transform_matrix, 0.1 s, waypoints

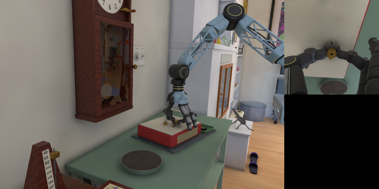R 649 201 849, -1 0 -100, -97 25 1, 21, tips 0 -23 158, 30 99 175, 0 21 160, -30 96 176. Camera 333 1313 1220, 42 -89 -19, -90 -43 2
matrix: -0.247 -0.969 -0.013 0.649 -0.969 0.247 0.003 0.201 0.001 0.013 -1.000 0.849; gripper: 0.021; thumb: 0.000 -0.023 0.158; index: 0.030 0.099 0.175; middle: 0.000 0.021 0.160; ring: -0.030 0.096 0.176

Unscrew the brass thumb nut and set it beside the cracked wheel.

matrix: -0.248 -0.969 -0.012 0.649 -0.969 0.248 0.005 0.201 -0.002 0.013 -1.000 0.850; gripper: 0.022; thumb: 0.000 -0.024 0.157; middle: 0.000 0.022 0.160; ring: -0.030 0.098 0.175
